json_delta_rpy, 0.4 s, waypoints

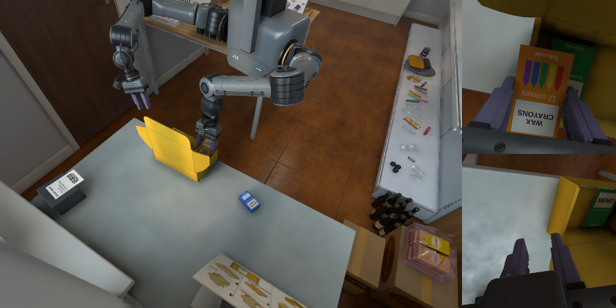R 517 -234 961, 5 37 -93, -53 80 28, 30. L 458 99 898, 27 7 -96, 25 -97 0, 57. Base. Camera 907 581 1705, -49 -37 -79, -67 74 6

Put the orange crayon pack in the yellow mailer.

{"right": {"position": {"x": -0.1, "y": -0.2, "z": -0.3}}, "left": {"position": {"x": 52.9, "y": -146.3, "z": -1.2}, "rotation": {"roll": -0.2, "pitch": -0.3, "yaw": -2.4}, "grip": 0.48}, "base": {"forward": 0.1, "left": 0.1, "turn_left": 0.0}}
